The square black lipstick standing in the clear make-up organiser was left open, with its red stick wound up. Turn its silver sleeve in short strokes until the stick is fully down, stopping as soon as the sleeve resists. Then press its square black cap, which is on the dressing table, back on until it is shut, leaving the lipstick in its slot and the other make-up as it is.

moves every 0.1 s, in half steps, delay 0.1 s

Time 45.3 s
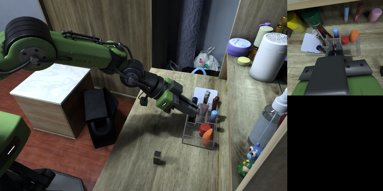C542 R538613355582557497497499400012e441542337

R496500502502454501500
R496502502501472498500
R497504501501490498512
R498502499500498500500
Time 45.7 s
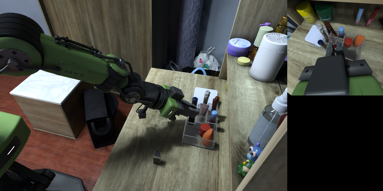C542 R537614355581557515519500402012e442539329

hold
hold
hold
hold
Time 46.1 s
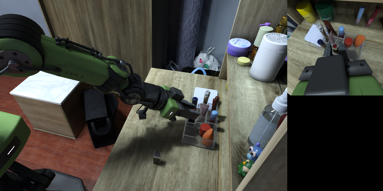C542 R538614355581557516519500402024e442540329

hold
hold
hold
hold
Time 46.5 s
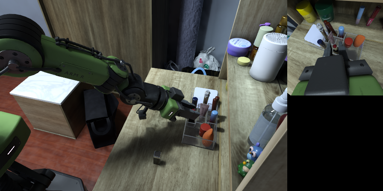C542 R538614355580557515519500402024e442540329

R497494501
hold
hold
hold
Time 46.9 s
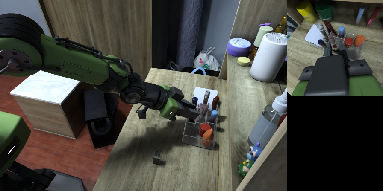C542 R537614355580557515519500402024e442539329

R483486494
R462474489
R441464478500506500500
R425466469500512500516
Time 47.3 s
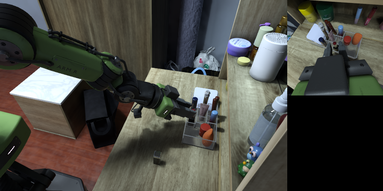C542 R531610353581557514517500402024e439531327

R416476457500518500500
R413490443500526500500
R414502434500532500500
R417510429500534500500
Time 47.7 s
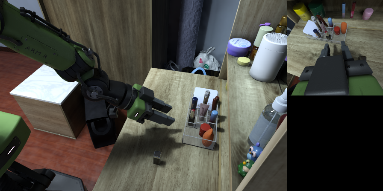C542 R515607344582557503503500400040e433522328

R419514428500536500500
R425516427500536500500
R449520437500528500500
R476526451500522500500
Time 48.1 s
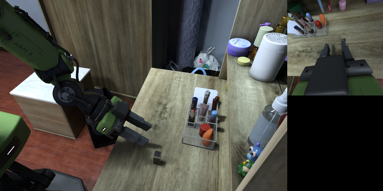C542 R498612328580557482477500403040e430520333

R500526469
R511518486
R509508493
hold
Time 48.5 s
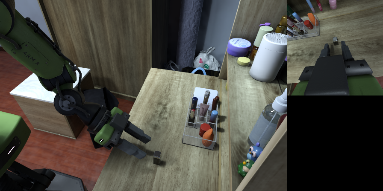C542 R499616323579557477472500404040e433524334

hold
hold
R510506495500502500496
R522514490
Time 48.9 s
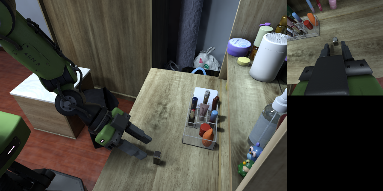C542 R500617323579557477472500404040e433525334

R531520488500502500500
R532520489500502500500
R528518489
R520514491
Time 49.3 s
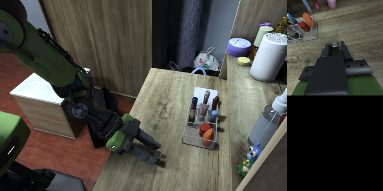C542 R507622321578558475470500405036e437530332

R510506495
R504500498501500498464
hold
hold
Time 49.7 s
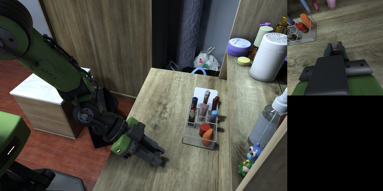C542 R509623320578557476470500405019e438532331

hold
hold
hold
R496480500
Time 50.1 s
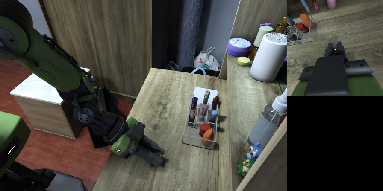C542 R509623320578557476470500405018e438532331

R495458501
R494436506
R501420514
R514424534500502500500
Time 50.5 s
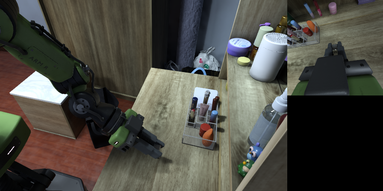C542 R508613321578557476470500405018e435526330

R531436554500504500500
R545458569500504500500
R551478575498504499500
R554490577498504499500
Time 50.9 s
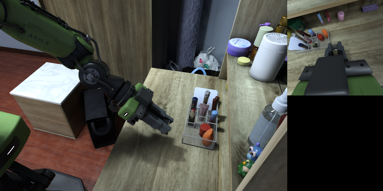C542 R518602336577558473467500405018e431523337

R554492577500504500500
R553492574501504498500
R555494568501504498500
R551500547
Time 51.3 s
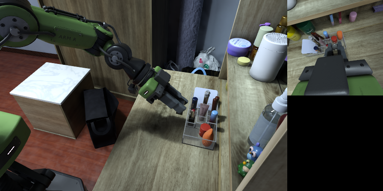C542 R530601351576558470464500407018e434538349

R543504526499502497500
R531504507
R520502498
R509498496501498498500
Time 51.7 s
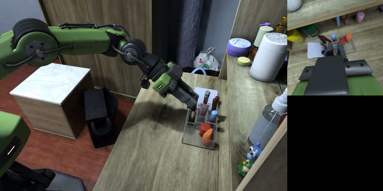C542 R537603355576557469463499407018e436550353

R500498496
hold
hold
hold
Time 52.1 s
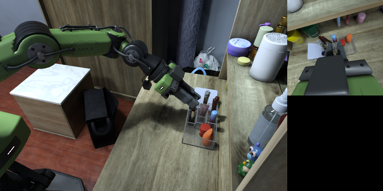C542 R538603355577557470464500407018e437551353

hold
hold
hold
R500500496
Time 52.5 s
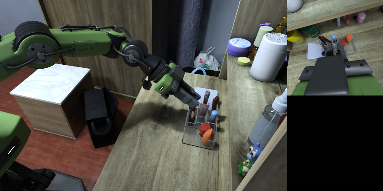C542 R538603355577557470464500407018e437551353

R503504495
R503506495
R499506497
R497506498
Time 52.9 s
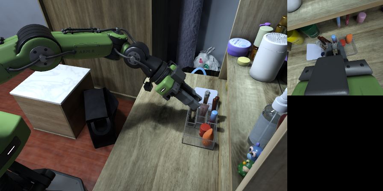C542 R539605354576557470464500407018e437553352

R496506500
R497504498
R497502498
R497500498
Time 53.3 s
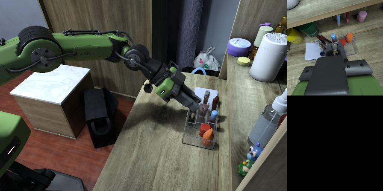C542 R538606354577557470464500407018e438554352

hold
hold
R497504498
R497510498
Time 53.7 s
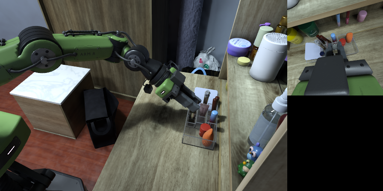C542 R538607354577557470464500407018e438554352

R498516499
R498516499
R497516498
R497512498
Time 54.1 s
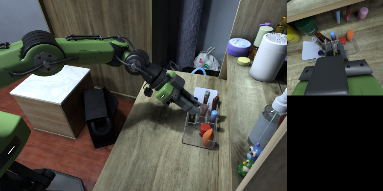C542 R539611354577557470464500407018e438557353

R497514498
R497512498
R497510498
R497512498
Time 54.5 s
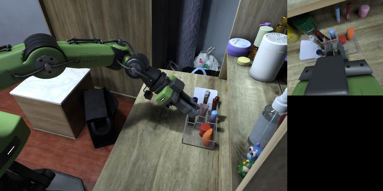C542 R538613354577556470464500407018e438559353

R497514498
R497514498
hold
hold
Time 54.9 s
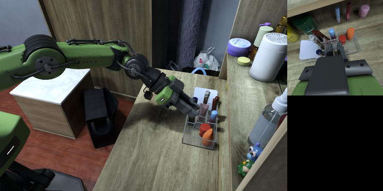C542 R538613354577556470464500407018e438560353

R497508498
R497502498
R497496498
R497492498
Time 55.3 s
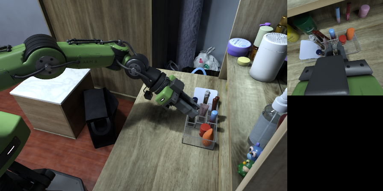C542 R538613354577557470464500407018e438559353

R497490498
hold
hold
hold
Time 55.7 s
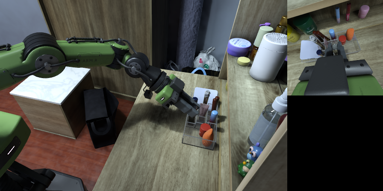C542 R538613354577557470464500407018e438558353

R498500499
R498504499
hold
R497498498500500500513
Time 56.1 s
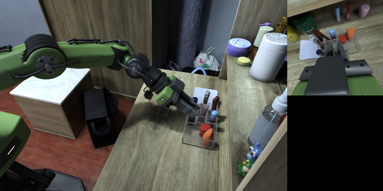C542 R539613354577557470464500407018e438559353

hold
hold
hold
hold
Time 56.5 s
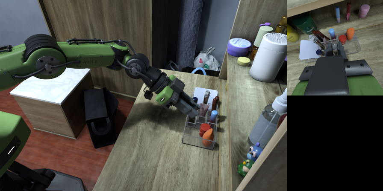C542 R538614354576557470464500407031e438559353

hold
R496496500
R485488502
R472476509
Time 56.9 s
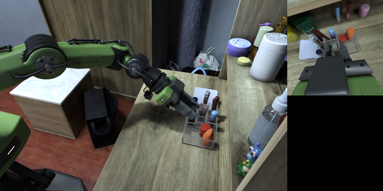C542 R538614354576557470464500407031e438559353

R456462515
R444452520500500500528
R438442521
R439436519
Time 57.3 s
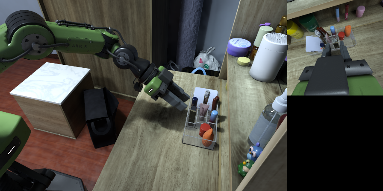C542 R527604359577557470464500407031e433541354

R447438517
R457442514
R466456510
R475470506
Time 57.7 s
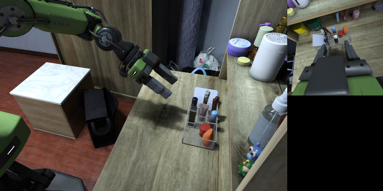C542 R518593362577557470464500407059e427530354

R487484502
hold
hold
hold
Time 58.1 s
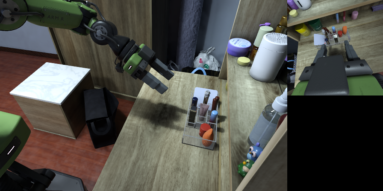C542 R516591362576557470464500407059e426528354

hold
hold
hold
hold
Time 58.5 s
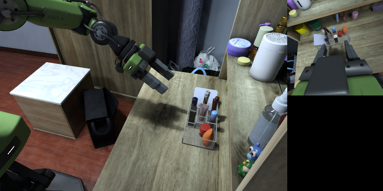C542 R516591362576557470464500407059e426528354

hold
hold
hold
hold
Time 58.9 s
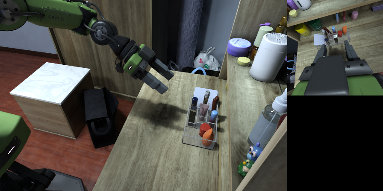C542 R516591362576557470464500407059e426529354

hold
hold
hold
hold
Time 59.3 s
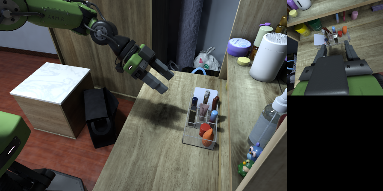C542 R516591362576557470464500407059e426529354

hold
hold
hold
hold
